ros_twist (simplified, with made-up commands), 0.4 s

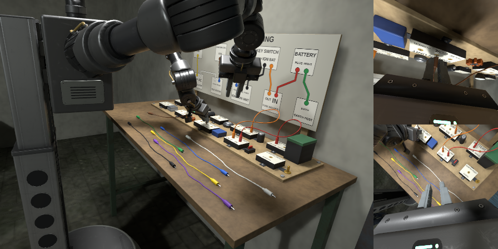R 467 -347 276, 25 47 -85, 87 -49 -1, 20. L 595 9 63, 67 27 -69, -37 93 0, 11. Base. Camera 12 -940 415, 43 84 -33, 90 -43 6

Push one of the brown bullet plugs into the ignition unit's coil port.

right_twist: {linear: {x: 0.000, y: 0.000, z: 0.000}, angular: {x: 0.00, y: 0.00, z: 0.00}}
right_gripper: {position: 0.020}
left_twist: {linear: {x: 0.000, y: 0.001, z: -0.026}, angular: {x: 0.00, y: 0.00, z: 0.00}}
left_gripper: {position: 0.000}
cmd_vel: {linear: {x: 0.000, y: 0.000}, angular: {z: 0.000}}
